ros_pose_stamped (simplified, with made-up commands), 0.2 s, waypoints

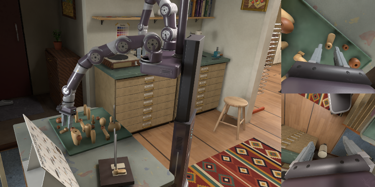R 306 -277 359, 0 0 -100, 0 100 0, 94. L 497 431 44, 2 18 -98, 99 -12 0, 40. Base. Camera -376 1427 799, 34 -86 -39, -92 -38 4
right_pose: {position: {x: 0.3062, y: -0.2771, z: 0.3585}, orientation: {x: 0.000, y: 1.000, z: 0.001, w: 0.000}}
right_gripper: {position: 0.0940}
left_pose: {position: {x: 0.4967, y: 0.4312, z: 0.0441}, orientation: {x: -0.744, y: -0.663, z: -0.067, w: 0.059}}
left_gripper: {position: 0.0396}
base: {forward: 0.0000, left: 0.0000, turn_left: 0.000}

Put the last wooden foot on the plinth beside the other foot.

right_pose: {position: {x: 0.3059, y: -0.2764, z: 0.3587}, orientation: {x: 0.000, y: 1.000, z: 0.001, w: 0.001}}
left_pose: {position: {x: 0.4964, y: 0.4324, z: 0.0274}, orientation: {x: -0.741, y: -0.666, z: -0.066, w: 0.061}}
base: {forward: 0.0000, left: 0.0002, turn_left: 0.000}
